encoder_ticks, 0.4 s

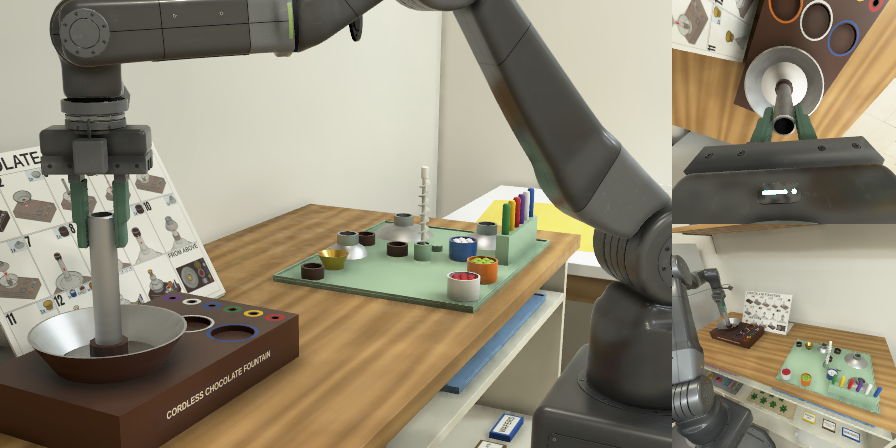R joints -40 48 45 0 87 99, 596 367 1050, 0 -1 -100, -86 -51 0, 30. Torso joints 441. Base. Camera -85 1093 1296, 46 -86 -23, -88 -47 0
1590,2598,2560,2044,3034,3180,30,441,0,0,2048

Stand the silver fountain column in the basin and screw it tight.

1593,2599,2557,2051,3037,3205,20,441,0,0,2048
